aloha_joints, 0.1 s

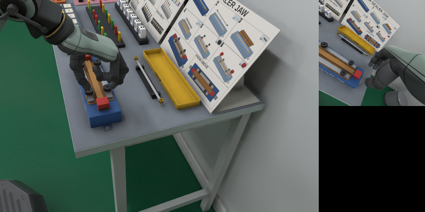R joints 29 3 114 13 -82 -19, 536 -184 953, 0 0 -100, 99 -14 0, 43, tips 20 25 149, 31 87 150, 8 88 150, -14 48 80. Torso joints 755. Base. Camera 375 -690 1361, 42 60 -68, 86 -51 7
[0.510, 0.050, 1.983, 0.220, -1.426, -0.327, 0.37, 0.020, 0.025, 0.149, 0.031, 0.087, 0.150, 0.008, 0.088, 0.150, -0.014, 0.048, 0.080, 0.755, 0.000, 0.000, 0.000]

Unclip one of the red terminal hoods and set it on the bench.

[0.493, 0.038, 1.975, 0.206, -1.402, -0.309, 0.38, 0.020, 0.025, 0.149, 0.031, 0.088, 0.150, 0.008, 0.088, 0.150, -0.014, 0.048, 0.080, 0.755, 0.000, 0.000, 0.000]
